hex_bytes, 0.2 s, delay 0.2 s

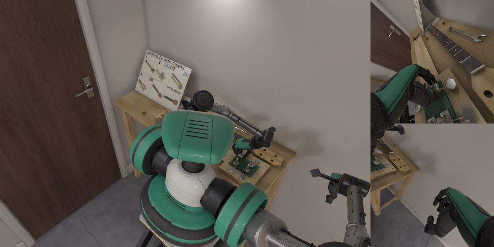R 537 822 545, 0 100 0, 50 0 87, 18, tips 17 24 106, 17 70 108, 7 43 74, -10 41 66, -21 39 59. L 289 973 884, -1 100 1, 74 1 -68, 22, tips 15 -28 124, 24 -65 126, 7 -66 125, -10 -43 56, -22 -42 51. Base. Camera 1890, 0 65 76, 100 0 0

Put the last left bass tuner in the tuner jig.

800800800800800800CFD800800800800800800800800800800800800800800800807801805800800800EC1800800800800800800800800800800800800800800800800800800
